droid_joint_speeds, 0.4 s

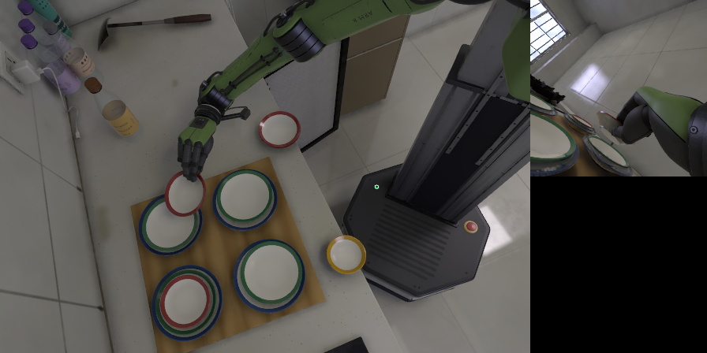R joints -7 48 30 77 47, 378 -551 500, 82 19 -54, 52 12 84, 0, tips 16 41 123, 18 55 125, 6 52 125, -11 43 56. Torso joints 792. Base. Camera 570 -157 1254, -31 -29 -90, -48 87 -11

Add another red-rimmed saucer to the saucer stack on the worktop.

[-0.65, 0.25, 0.33, 0.39, 0.02, 1.00, 0.000, 0.000, 0.000, 0.000, 0.000, 0.000, 0.000, 0.000, 0.000, 0.000, 0.000, 0.000, 0.000, 0.000, 0.000, 0.000]
